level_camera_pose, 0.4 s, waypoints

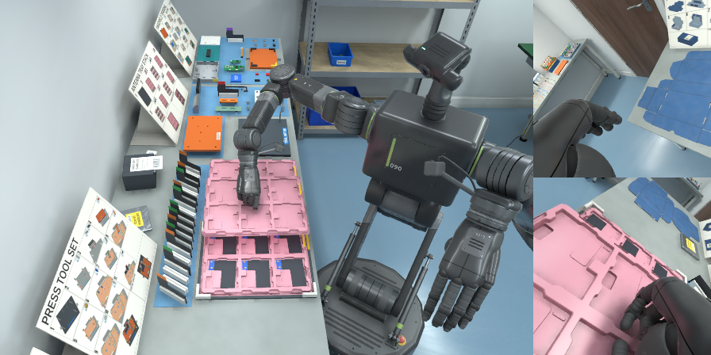R -3 1017 980, 4 100 -1, 6 -1 -100, 5, tips 17 33 107, 18 59 108, 6 45 63, -10 43 56, -22 42 51. L 316 607 396, 0 100 0, 53 0 85, 96, tips 15 12 123, 21 -106 124, 4 -106 125, -13 -107 122, -28 -104 102. Base. Camera 1095, 3 67 74, 100 -4 0
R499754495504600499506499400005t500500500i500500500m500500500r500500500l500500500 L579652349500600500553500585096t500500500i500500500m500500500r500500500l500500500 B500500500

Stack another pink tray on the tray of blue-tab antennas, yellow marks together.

R501757457503600499506499400000t501505498i501494497r500499500l501499500
